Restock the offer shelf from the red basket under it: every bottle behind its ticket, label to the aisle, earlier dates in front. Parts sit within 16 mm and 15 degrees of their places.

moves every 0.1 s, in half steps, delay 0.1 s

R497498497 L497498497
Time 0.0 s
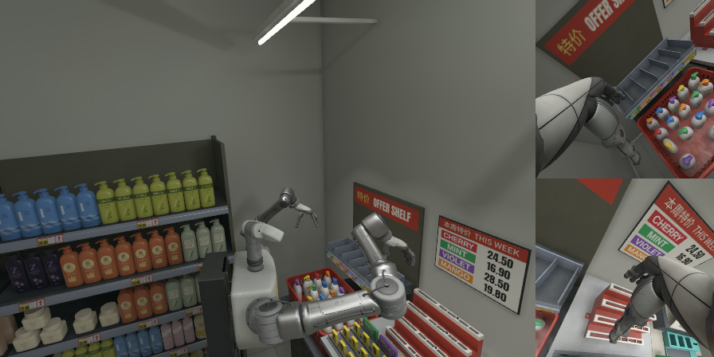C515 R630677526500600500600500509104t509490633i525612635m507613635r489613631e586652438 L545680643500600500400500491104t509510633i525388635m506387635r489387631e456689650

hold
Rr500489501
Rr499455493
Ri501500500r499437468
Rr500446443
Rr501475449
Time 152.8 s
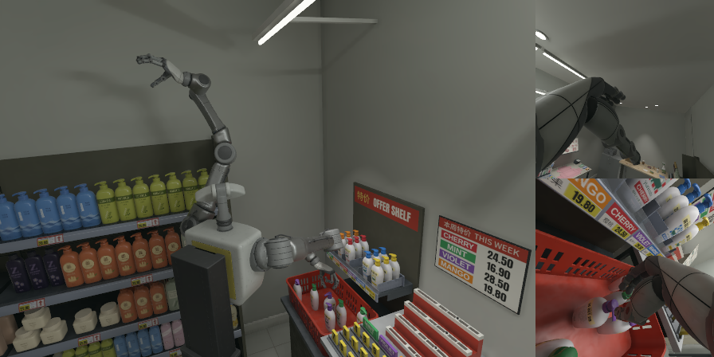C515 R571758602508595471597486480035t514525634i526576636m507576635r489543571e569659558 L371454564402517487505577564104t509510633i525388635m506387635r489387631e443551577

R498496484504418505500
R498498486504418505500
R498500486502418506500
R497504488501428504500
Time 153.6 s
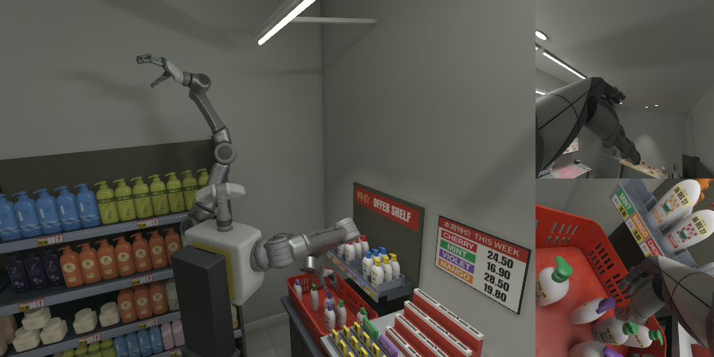C515 R571760599523597491568490573035t514525634i526576636m507576635r489543571e582645545 L371454564402517487505577564104t509510633i525388635m506387635r489387631e443551578

R498504501500488500500
hold
hold
hold
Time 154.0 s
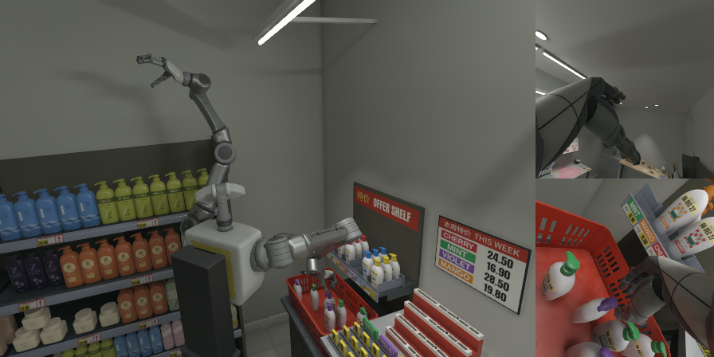C515 R571761599523597493562491578035t514525634i526576636m507576635r489543571e582645545 L371454564402517487505577564104t509510633i525388635m506387635r489387631e443551578

hold
hold
R496500501
hold
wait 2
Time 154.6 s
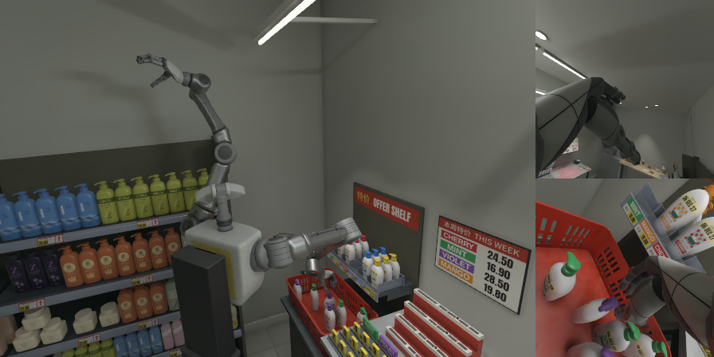C515 R570761599523597493562491578035t514525634i526576636m507576635r489543571e582645545 L371454564402517487505577564104t509510633i525388635m506387635r489387631e443551578

hold
R498490486501488502500
R498488478501476502500
R498500484501476502500
R494518500500484500500
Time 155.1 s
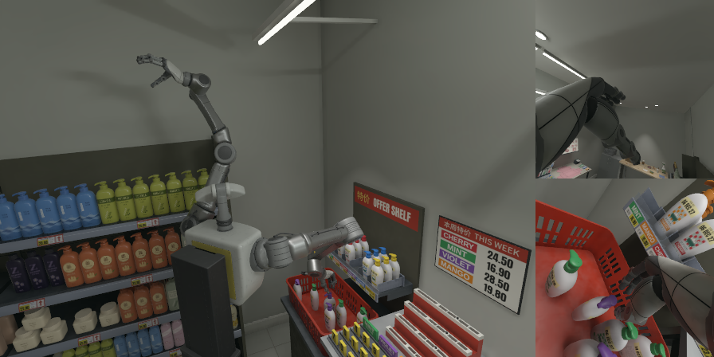C515 R570760597523597496554491584035t514525634i526576636m507576635r489543571e584643541 L371454564402517487505577564104t509510633i525388635m506387635r489387631e443551578

R494538508500492500500
R495548512t500501500i500497500m500498500
R498546507t501505501i500493500m500494500
R501534502t501508501i500490500m500491500
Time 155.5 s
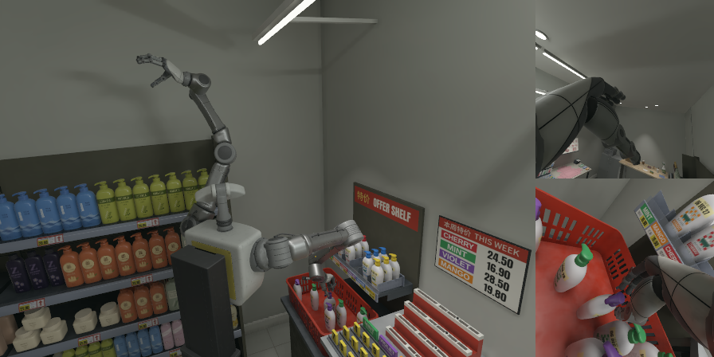C515 R570768598523597497549492587033t514526634i526575636m507575636r489543571e582650544 L371454564402517487505577564104t509510633i525388635m506387635r489387631e443551578

R499520498t502510500i500493500m500494500
R499510498t501506500i500494500m500494500
R499506498t500505499i499496499m500497499
Rt501513496i498491497m500492497r500501498
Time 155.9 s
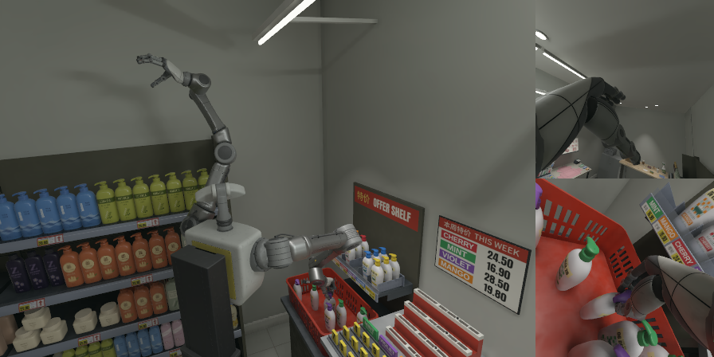C515 R570772599523597497549491587020t515532635i526568636m507569636r489543571e582653544 L371454564402518487505577564104t509510633i525388635m506387635r489387631e443551578

Rt502522492i498489496m499489495r500500497
R498498499t502520493m499490495r500500497
R497486497t502520493r500500497
R497474497t502521493i498488496m500489495r500500497
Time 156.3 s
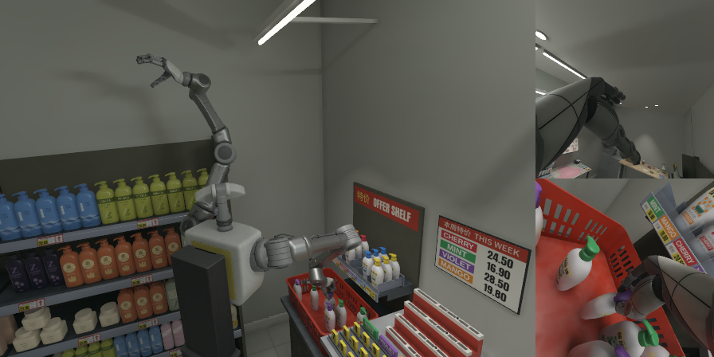C515 R570772599522597497549491587018t516533634i526566636m506568635r489543568e582653544 L371454564402517487505577564104t509510633i525388635m506387635r489387631e443551578

R500470500t502523492r500500497
R500476500t502524491r500501497
R498484501t502524492r500501497
Rt502523492r500501497
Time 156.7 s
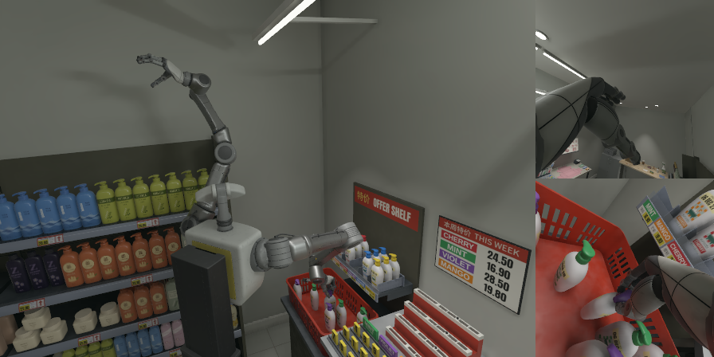C515 R570768598522597497549491587017t516533634i527566636m507568635r489544564e583649543 L371454564402517487505577564104t509510633i525388635m506387635r489387631e443551577

Rt502523492r500501497
R498496499t502522492
R498492499500502500500t502522493r500501498
R502472499500506500500t501521493i497489496m500490496r500502499
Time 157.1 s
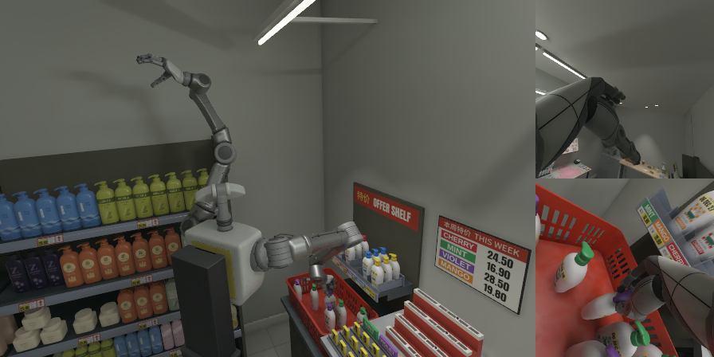C515 R570768598522597497549491587017t516533634i527566636m507567635r489545561e583649543 L371454564402517487505577564104t509510633i525388635m506387635r489387631e443551577

R509446502498512501500t501521493
R521412502496524501500t501521493
R533386505494534502500t501521493
R541370505493542504500t501521493
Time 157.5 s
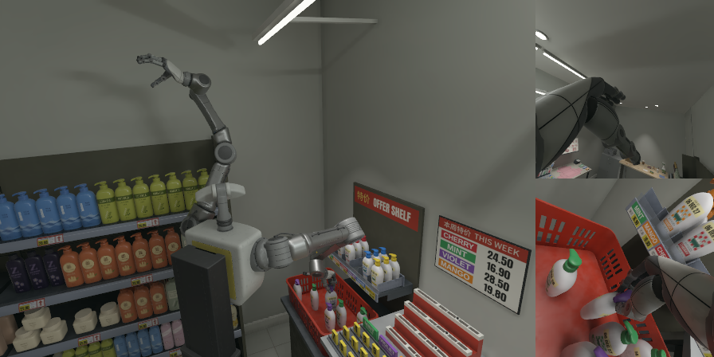C515 R574755599521598493560493580018t516533634i526566636m507568635r489547560e584637541 L371454564402517487505577564104t509510633i525388635m506387635r489387631e443551577

R543366505491546505500t501521493
R545364504491546507500t501521493
R549362505491548507500t501521493
R551364505491548507500t501521493
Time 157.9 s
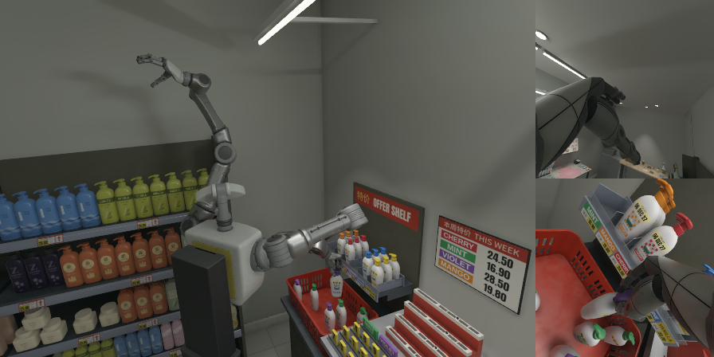C515 R583729599513598482582499557018t516533634i526566636m507568635r489547560e586619535 L371454564402517487505577564104t509510633i525388635m506387635r489387631e443551578

R555366503493548506500t501521493
R561372504495550505500t501521493
R569376508497552503500t501521493
R582394512498554501500t501521493
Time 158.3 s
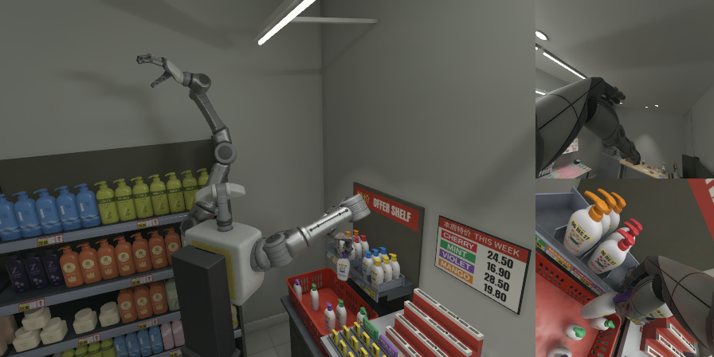C515 R595702600501597476597505525018t516533634i526566636m507568635r489547560e585609530 L371454564402517487505577564104t509510633i525388635m506387635r489387631e443551577

R597416519501554496500t501521493
R609450528502554491500t501521493
R613478535502552485500t501521493
R602506538500546484500t501521493
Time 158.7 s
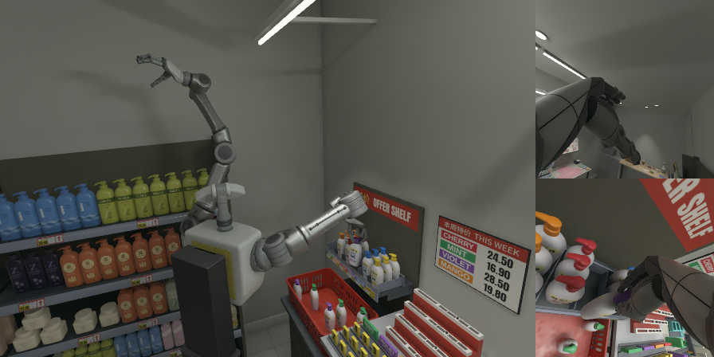C515 R616688605494597478599502486018t516533634i526566636m507568635r489547560e581612539 L371454564402517487505577564104t509510633i525388635m506387635r489387631e443551577

R586524534500538484500t501521493
R561536527500528485500t501521493
R540540518499518488500t501521493
R521536509500508492500t501521493
